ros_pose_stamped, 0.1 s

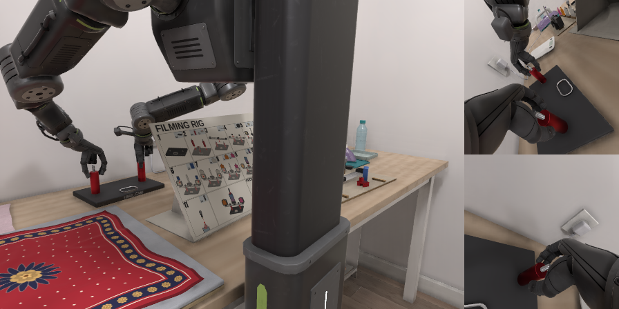R 593 -106 84, 0 0 -100, 87 -50 0, 31, tips 13 18 105, 20 61 105, 5 61 105, -8 33 55, -18 33 49. L 591 60 84, 0 0 -100, -17 98 0, 31, tips 13 -17 105, 20 -61 105, 5 -61 105, -8 -33 53, -18 -33 48. Base. Camera -361 460 356, 66 -72 -22, -74 -67 1
right_pose: {position: {x: 0.5926, y: -0.1059, z: 0.0839}, orientation: {x: 0.867, y: 0.499, z: 0.000, w: 0.002}}
right_gripper: {position: 0.0311}
right_thumb: {thumb_x: 0.0126, thumb_y: 0.0176, thumb_z: 0.1047}
right_index: {index_x: 0.0199, index_y: 0.0613, index_z: 0.1055}
right_middle: {middle_x: 0.0049, middle_y: 0.0615, middle_z: 0.1051}
right_ring: {ring_x: -0.0081, ring_y: 0.0334, ring_z: 0.0549}
right_little: {little_x: -0.0180, little_y: 0.0326, little_z: 0.0492}
left_pose: {position: {x: 0.5908, y: 0.0597, z: 0.0843}, orientation: {x: 0.087, y: -0.996, z: 0.001, w: 0.002}}
left_gripper: {position: 0.0310}
left_thumb: {thumb_x: 0.0128, thumb_y: -0.0171, thumb_z: 0.1045}
left_index: {index_x: 0.0196, index_y: -0.0605, index_z: 0.1055}
left_middle: {middle_x: 0.0055, middle_y: -0.0609, middle_z: 0.1053}
left_ring: {ring_x: -0.0080, ring_y: -0.0330, ring_z: 0.0528}
left_little: {little_x: -0.0183, little_y: -0.0330, little_z: 0.0478}
base: {forward: 0.0000, left: 0.0000, turn_left: 0.000}

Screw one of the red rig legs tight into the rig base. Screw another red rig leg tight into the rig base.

right_pose: {position: {x: 0.5926, y: -0.1059, z: 0.0839}, orientation: {x: 0.859, y: 0.512, z: 0.000, w: 0.002}}
right_gripper: {position: 0.0317}
right_thumb: {thumb_x: 0.0124, thumb_y: 0.0175, thumb_z: 0.1047}
right_index: {index_x: 0.0200, index_y: 0.0611, index_z: 0.1055}
right_middle: {middle_x: 0.0049, middle_y: 0.0618, middle_z: 0.1051}
right_ring: {ring_x: -0.0081, ring_y: 0.0334, ring_z: 0.0553}
right_little: {little_x: -0.0177, little_y: 0.0325, little_z: 0.0496}
left_pose: {position: {x: 0.5908, y: 0.0596, z: 0.0843}, orientation: {x: 0.103, y: -0.995, z: 0.001, w: 0.002}}
left_gripper: {position: 0.0303}
left_thumb: {thumb_x: 0.0125, thumb_y: -0.0173, thumb_z: 0.1044}
left_index: {index_x: 0.0195, index_y: -0.0600, index_z: 0.1055}
left_middle: {middle_x: 0.0054, middle_y: -0.0609, middle_z: 0.1053}
left_ring: {ring_x: -0.0080, ring_y: -0.0332, ring_z: 0.0537}
left_little: {little_x: -0.0178, little_y: -0.0330, little_z: 0.0489}
base: {forward: 0.0001, left: 0.0000, turn_left: 0.000}
